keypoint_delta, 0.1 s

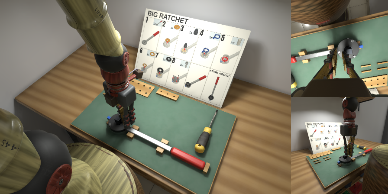R -102 584 409, 0 100 -1, -76 1 65, 16. Camera 654, -4 75 66, 100 6 0

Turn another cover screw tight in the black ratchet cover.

R500503500488501511513501490
